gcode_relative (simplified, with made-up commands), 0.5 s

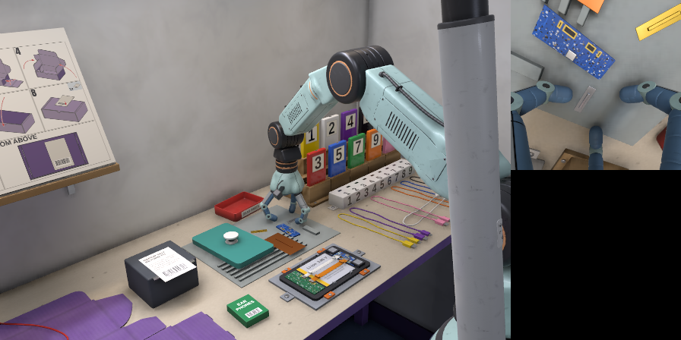R 569 -147 805, 0 0 -100, 100 -4 0, 61, tips 0 -38 134, 33 19 134, -34 20 135. Base. Camera -254 700 1426, 69 -62 -37, -68 -73 -5

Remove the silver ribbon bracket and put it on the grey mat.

G91 G1 X0.3 Y-0.7 Z14.1 A0.0 B0.0 C0.0 S55.4
M100 (thumb) 0.0 4.6 0.1
M100 (index) -7.2 -3.8 -0.9
M100 (middle) 7.0 -3.2 -0.8
